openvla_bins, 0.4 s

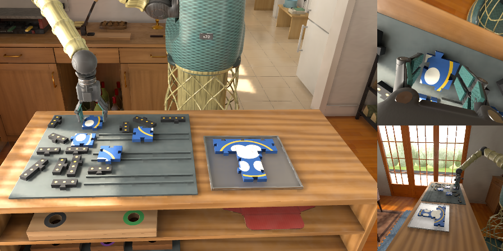R -380 -34 1328, -2 85 53, 99 -4 11, 82. Base. Camera 725, 2 -84 -53

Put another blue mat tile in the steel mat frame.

128 132 130 128 129 129 187 128 128 128
